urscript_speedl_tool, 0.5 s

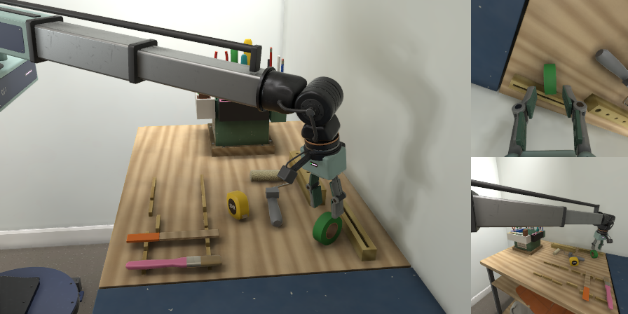R 183 465 811, 16 98 11, -62 1 78, 43. Base. Camera 560, 0 41 91, 100 0 0

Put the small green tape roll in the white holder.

speedl(in_tool([0.000, 0.001, 0.057, 0.00, 0.00, 0.00]), a=5)
rq_move(141)
set_base([0.000, 0.000, 0.000])
